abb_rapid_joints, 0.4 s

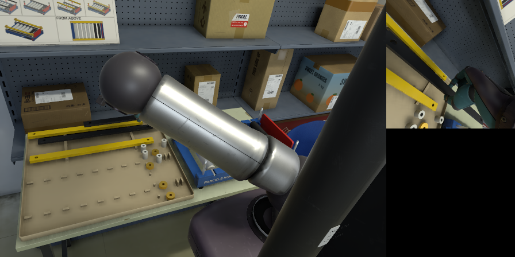R joints -56 65 -56 86 48 21 -10, 657 153 128, 3 -28 -96, 100 0 3, 9, tips 15 30 124, 15 62 125, 7 45 63, -10 42 56, -22 42 51. Torso joints 664. Base. Camera -157 358 710, 71 -38 -59, -39 -91 13
MoveAbsJ [-56.5,65.5,-56.2,85.6,48.4,20.8,-10.1], vmax, fine, tool0;
g_MoveTo 8.6;
Set_thumb [14.9,30.2,124.1];
Set_index [15.3,62.4,125.0];
Set_middle [6.9,45.3,63.1];
Set_ring [-10.3,42.0,56.2];
Set_little [-21.9,41.6,50.9];
Set_torso [663.6];
Set_base [0.0,0.0,0.0];

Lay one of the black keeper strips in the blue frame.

MoveAbsJ [-38.8,49.8,-41.5,96.9,46.2,8.4,-30.2], vmax, fine, tool0;
g_MoveTo 0.0;
Set_thumb [19.2,65.5,108.1];
Set_index [21.9,28.5,108.1];
Set_middle [6.8,45.3,63.1];
Set_ring [-10.5,42.2,56.1];
Set_little [-21.3,40.8,51.4];
